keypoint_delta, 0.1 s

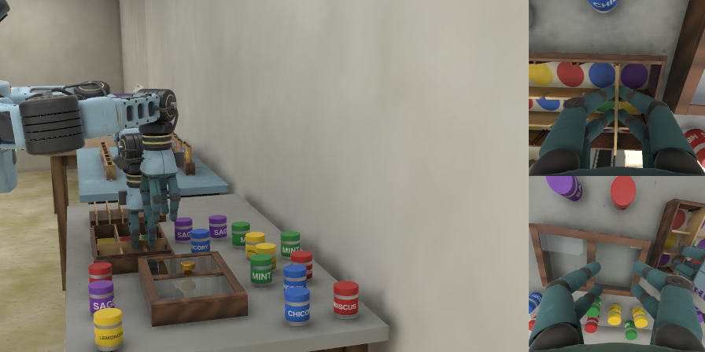R -219 341 1373, 0 100 0, -41 0 91, 41, tips 19 -29 131, 19 29 131, -19 29 131, -19 -29 131. L -287 448 1528, 0 100 2, 28 2 -96, 0, tips 19 7 131, 19 -7 131, -19 -8 130, -19 7 130. Base. Camera 502, 0 19 98, 100 1 0

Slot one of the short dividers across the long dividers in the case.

R500500500502500497499500505t500500500i500500500m500500500r500500500 L500514500t500484492i500525485m500521488r500481490 B500500500
